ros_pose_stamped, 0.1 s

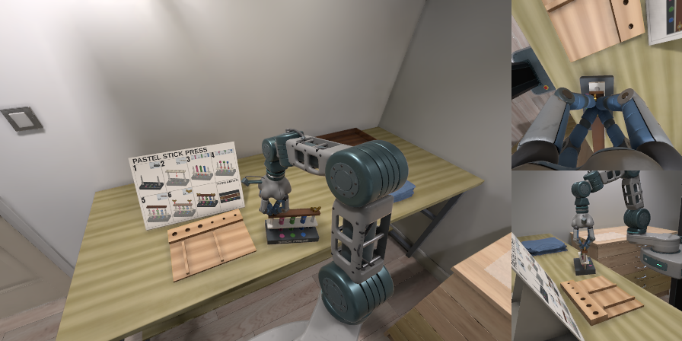R 496 -84 144, -1 0 -100, 48 -88 0, 9, tips 0 -14 154, 10 0 152, 0 14 155, -10 0 152. Base. Camera 22 136 724, 75 -24 -61, -31 -95 0
pose: {position: {x: 0.4961, y: -0.0836, z: 0.1437}, orientation: {x: -0.969, y: -0.248, z: 0.003, w: 0.002}}
gripper: {position: 0.0094}
thumb: {thumb_x: 0.0000, thumb_y: -0.0143, thumb_z: 0.1537}
index: {index_x: 0.0104, index_y: 0.0000, index_z: 0.1521}
middle: {middle_x: 0.0000, middle_y: 0.0141, middle_z: 0.1553}
ring: {ring_x: -0.0096, ring_y: 0.0000, ring_z: 0.1518}
base: {forward: 0.0000, left: 0.0000, turn_left: 0.000}

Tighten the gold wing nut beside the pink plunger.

pose: {position: {x: 0.4976, y: -0.0829, z: 0.1436}, orientation: {x: -0.976, y: -0.219, z: 0.000, w: -0.001}}
gripper: {position: 0.0000}
thumb: {thumb_x: 0.0000, thumb_y: 0.0015, thumb_z: 0.1439}
index: {index_x: -0.0125, index_y: 0.0000, index_z: 0.1361}
middle: {middle_x: 0.0000, middle_y: -0.0147, middle_z: 0.1351}
ring: {ring_x: 0.0124, ring_y: 0.0000, ring_z: 0.1366}
base: {forward: 0.0001, left: 0.0000, turn_left: 0.000}
